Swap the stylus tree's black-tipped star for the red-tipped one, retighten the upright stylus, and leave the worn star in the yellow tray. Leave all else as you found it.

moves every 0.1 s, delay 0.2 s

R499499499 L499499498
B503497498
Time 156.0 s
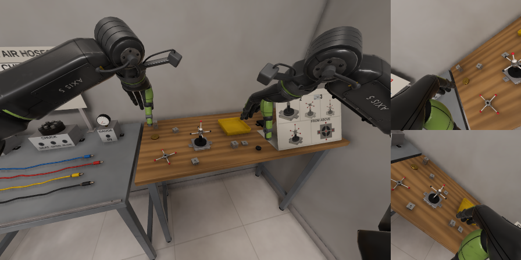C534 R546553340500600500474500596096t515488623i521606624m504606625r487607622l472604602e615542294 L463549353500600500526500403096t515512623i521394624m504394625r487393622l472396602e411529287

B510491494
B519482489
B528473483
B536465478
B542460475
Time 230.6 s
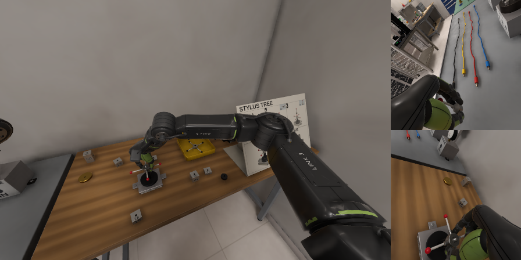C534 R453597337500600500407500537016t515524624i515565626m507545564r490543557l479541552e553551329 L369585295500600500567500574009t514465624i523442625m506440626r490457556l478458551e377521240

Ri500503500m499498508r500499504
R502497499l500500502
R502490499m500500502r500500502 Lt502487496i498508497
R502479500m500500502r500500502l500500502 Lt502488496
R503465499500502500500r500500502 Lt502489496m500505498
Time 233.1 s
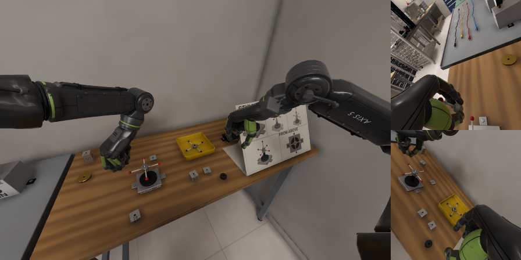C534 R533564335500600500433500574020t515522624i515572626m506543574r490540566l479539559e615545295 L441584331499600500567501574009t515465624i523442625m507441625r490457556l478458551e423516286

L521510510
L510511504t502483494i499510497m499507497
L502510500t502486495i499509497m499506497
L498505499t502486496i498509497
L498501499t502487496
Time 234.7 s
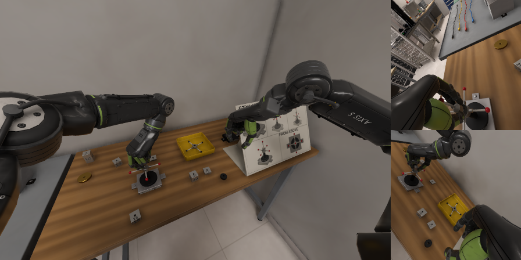C534 R533564335500600500433500574020t515522624i515572626m506543574r490540566l479539559e616545294 L453591338500600500567500574009t515466624i523442625m506441625r490457556l478458551e435526293

R499498498 L499500499
L499501499
L499502499
R499499499 L500502499
L500502498e503500500
L499502498e503499500
hold
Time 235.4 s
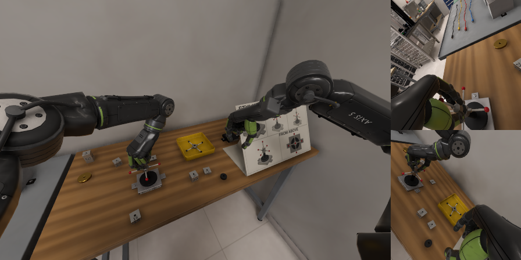C534 R533564334500600500433500574020t515522624i515572626m506543574r490540566l479539559e616545294 L453592338500600500567500574009t515466624i523442625m506441625r490457556l478458551e435526294

L499500499t500486495m500505498
hold
hold
Lt501485495m500506498
hold
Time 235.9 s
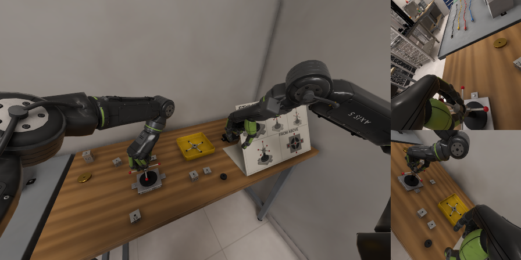C534 R533564335500600500433500574020t515522624i515572626m506543574r490540566l479539559e615545294 L453593338500600500567500574009t514466624i523442625m506441625r490457556l478458551e435526293

L500499498
L500500498500503500500t501486496
L500501498500516500500e493503500
L500500498500531500500
L500500498500544499500t501483494i498510496m500506497
L500500498500552500500t502482493m500507497
L500500498500555500500t502481493i498511496
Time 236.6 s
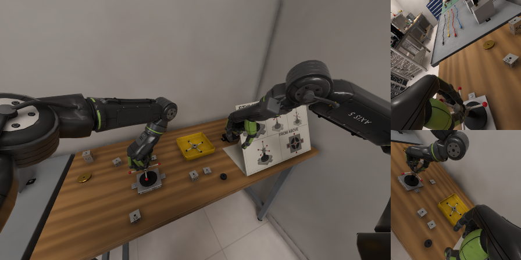C534 R533564334500600500433500574020t515522624i515572626m506543574r490540566l479539559e616545294 L453593338500600500583500556009t514466624i523442625m506441625r490457556l478458551e433525293

L500500498500555500500
L499500498500555500500t501481493
L499500498500555500500m499508497
L499500498500555499500
L499500498500555499500e455504475
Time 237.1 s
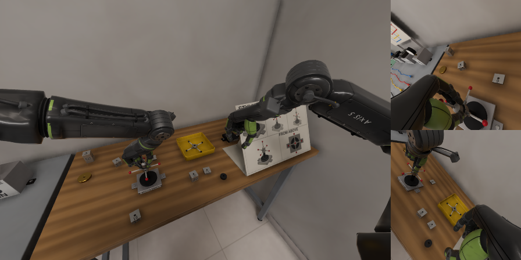C534 R533564335500600500433500574020t515522624i515572626m506543574r490540566l479539559e615545295 L453593338500600500592500461009t515466624i523442625m507441625r490457556l478458551e419517285

L499500498500555500500
L499500498500554500500e458514473
L499500498501549499500
L499500498501544499500e473515480
L498500498500541499500
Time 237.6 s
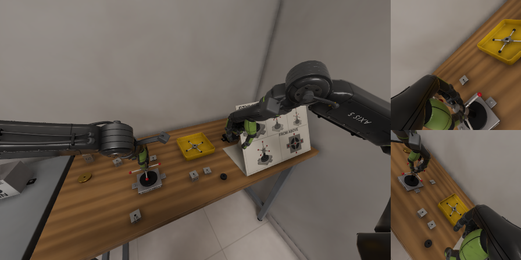C534 R533564335500600500433500574020t515522624i515572626m506543574r490540566l479539559e616545295 L454593337499600499515499401009t515466624i523442625m506441625r490457556l478458551e396521272

L498500499500538499500
L499500499500536499500t501483494
L499500499500535500500e489533503
L498500499500537500500
L498500499500534500500t500488496i499507497m500505498
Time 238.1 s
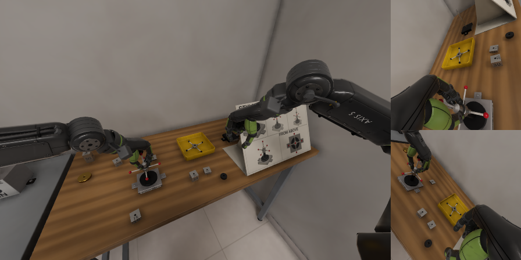C534 R533564335500600500433500574020t515522624i515572626m506543574r490540566l479539559e616545294 L454593337500600500448500414009t514465624i523442625m506441625r490457556l478458551e385530266

L499500499500522500500t500497499i500502499m500501499
L499500499500510500500t500502500i500499500m500498500
L499499498t500503500i500496500m500496500
L499498498500496500500t500504500i500495500m500495500
L499498499500481500500
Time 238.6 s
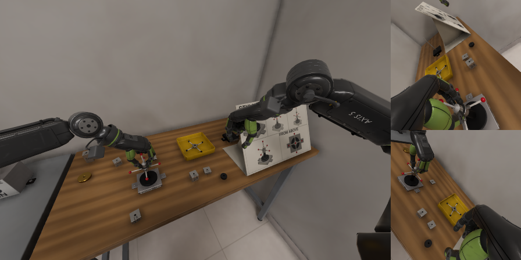C534 R533564335500600500433500574020t515522624i515572626m506543574r490540566l479539559e616545294 L454593337500600500412500453011t515467624i524441625m506440625r490457556l478458551e384542269

L500498499500467500500i500497500r500501501l500501501e501470490
L501498498500463500500m500499500r500500503l501502503
L501498498501464500500r500501504l501502505
L501499499500464500500r500503505e510481502
L500499500500461499500t500501500r500502506
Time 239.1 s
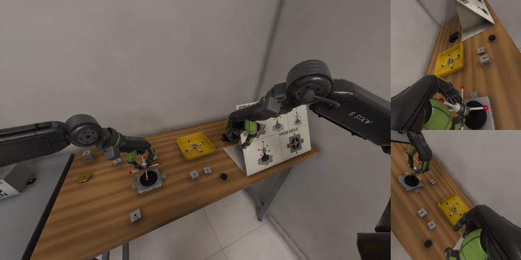C534 R533564335500600500433500574020t515522624i515572626m506543574r490540566l479539559e616545294 L454593337500600500436499423020t515471624i523436625m506435625r490457557l478460552e385532266

L500499500500458500500l500500502
L500499499500454500500
L501499499500449500500r500500502l500500502
L501499500500445500500
L500498500500444500500l500500502e546491530
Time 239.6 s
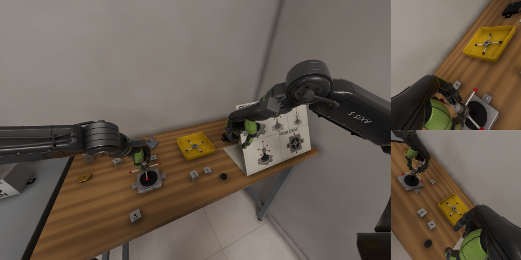C534 R533564335500600500433500574020t515522624i515572626m506543574r490540566l479539559e616545295 L454593337500600499506499400021t514472624i523435625m506435625r490460564l479461557e393523271

L500499499500444500500
L500499499499444501500e545501525
L500500498499444500500
L500499498499444500500
L499499498499444500500e531515518
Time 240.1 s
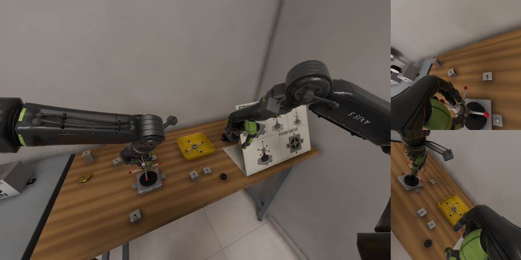C534 R533564335500600500433500574020t515522624i515572626m506543574r490540566l479539559e616545294 L454593338500600501589500454021t514472624i523435625m506435625r490460566l478461559e415520285

L499500498499445500500e529512514
L499500499500452500500t501496500i500504500m500505500e524509509
L500499499500463499500
L500499498500472499500i500504500e512504504
L499499498500481500500t500497500i500504500m500504500e515495501
